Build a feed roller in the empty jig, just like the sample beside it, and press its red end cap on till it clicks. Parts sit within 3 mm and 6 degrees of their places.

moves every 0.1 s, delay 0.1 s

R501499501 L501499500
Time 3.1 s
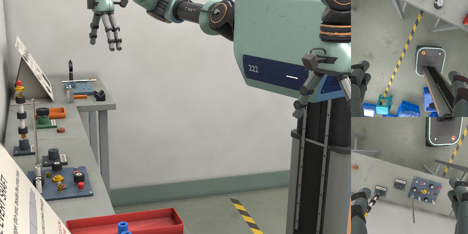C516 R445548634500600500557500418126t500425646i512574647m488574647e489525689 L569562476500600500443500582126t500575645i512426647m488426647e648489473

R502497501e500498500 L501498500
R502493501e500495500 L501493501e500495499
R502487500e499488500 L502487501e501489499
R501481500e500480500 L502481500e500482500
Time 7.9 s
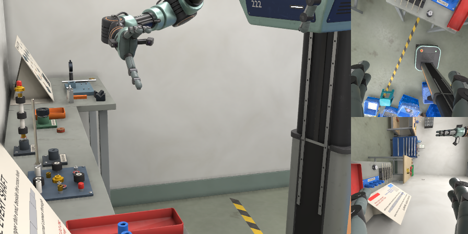C516 R476550572535515408506401486126t500425646i512574647m488574647e503527687 L569520476500600500443500582126t500575645i512426647m488426647e647447473

R475511491494532469500
R470514497496533467500
R471518504497531467500
R473525510497531466500
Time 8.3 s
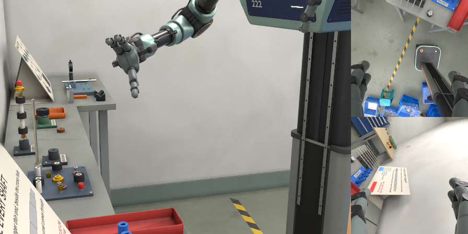C516 R464556569493501400459409503126t500425646i512574647m488574647e516536687 L569520476500600500443500582126t500575645i512426647m488426647e647446473

R477531516497530467500
R482536520498529467500
R488539523499527468500
R494541525499525470500
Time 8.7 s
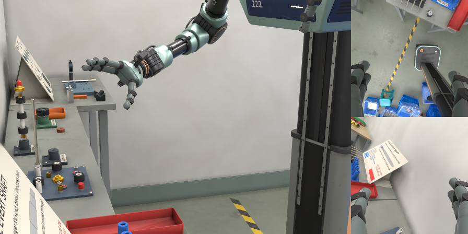C516 R454570576455510411428437530126t500425646i512574647m488574647e528541686 L569520476500600500443500582126t500575645i512426647m488426647e647446473

R500542527500524471500
R505541527500522472500
R510539526500520474500
R514537524500518476500
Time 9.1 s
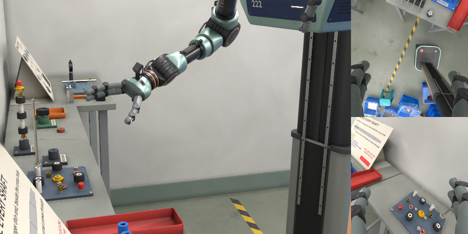C516 R454588587436532430423470556126t500425646i512574647m488574647e539544685 L569520476500600500443500582126t500575645i512426647m488426647e647446473

R516532522501516479500
R516528520501514482500
R516525517501512484500
R515520514501510487500
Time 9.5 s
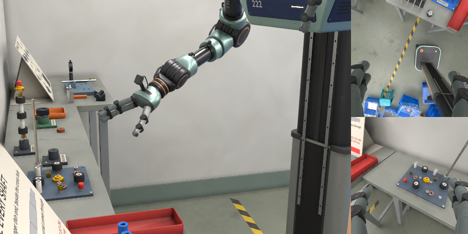C516 R460602596434551445432491572126t500425646i512574647m488574647e548544684 L570520476500600500443500582126t500575645i512426647m488426647e647446473

R513516511501508489500
R510511508501506492500
R506506505500503495500
R503502503500501498500
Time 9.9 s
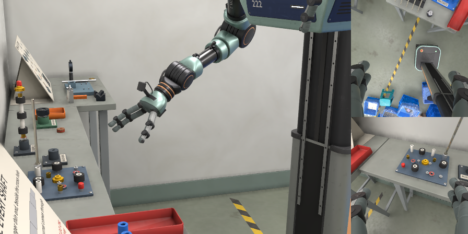C516 R465608600437561452439499579126t500425646i512574647m488574647e552544683 L570520476500600500443500582126t500575645i512426647m488426647e647446473

hold
hold
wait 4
R500498501
hold
